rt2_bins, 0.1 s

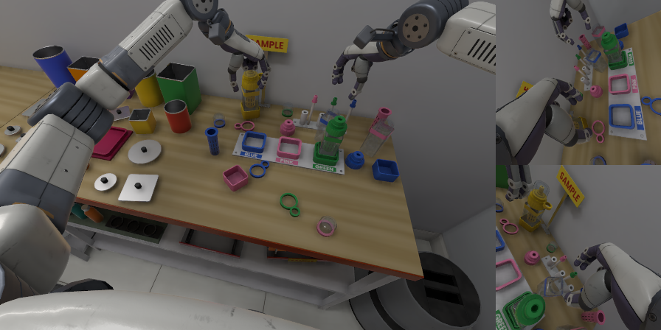R 687 -111 201, 3 2 -100, 87 50 4, 53, tips 15 13 125, 24 81 125, 7 82 126, -10 40 65, -22 40 58. L 650 139 193, 1 0 -100, -50 87 0, 54, tips 15 -12 124, 23 -81 125, 7 -81 125, -10 -40 66, -21 -39 60. Base. Camera 124 17 530, 60 14 -79, 23 -97 0

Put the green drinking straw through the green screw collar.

0 141 128 119 129 127 136 113 128 128 128 128 128 128 128 128 128 128 128 128 129 128 129 128 128 128 128 128 128 112 128 128 128 128 128 128 128 128 128 128 128 128 128 128 128 128 128 128
